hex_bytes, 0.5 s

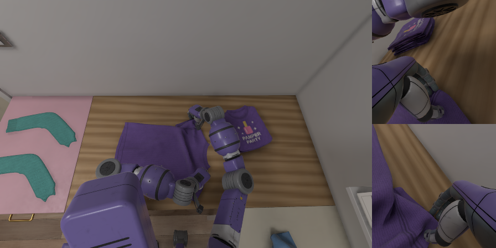R 69 879 476, -1 100 0, -57 0 82, 30, tips 15 24 124, 21 69 125, 4 70 125, -13 70 122. L 94 878 148, 0 100 0, -68 0 -73, 30, tips 14 -24 124, 21 -69 125, 4 -70 125, -13 -70 122. Base. Camera 903, 3 89 46, 100 -3 0

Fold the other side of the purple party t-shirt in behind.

8077F76AC800800800A8A8008008008008008008008008008008008007F58095BF7E97FB7F2A708008008008008008008008008008007F3800800800800
